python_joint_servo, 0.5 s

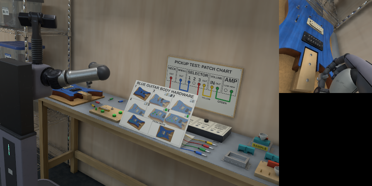R joints 116 59 69 122 -81 -48 4, 438 -63 107, 0 -1 -100, 55 84 -1, 6, tips 15 25 90, 15 51 92, 5 37 53, -8 36 47. Torso joints 774. Base. Camera -936 -1417 655, 80 52 -28, 56 -82 8
arm.servo_j([2.017, 1.034, 1.198, 2.129, -1.418, -0.831, 0.069])
arm.gripper.move(0.006)
arm.move_thumb(0.015, 0.025, 0.090)
arm.move_index(0.015, 0.051, 0.092)
arm.move_middle(0.005, 0.037, 0.053)
arm.move_ring(-0.008, 0.036, 0.047)
torso.move(0.774)
base.move(0.000, 0.000, 0.000)

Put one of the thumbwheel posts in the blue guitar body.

arm.servo_j([1.955, 0.500, 1.236, 1.879, -1.557, -0.735, 0.442])
arm.gripper.move(0.000)
arm.move_thumb(0.016, 0.031, 0.087)
arm.move_index(0.016, 0.045, 0.089)
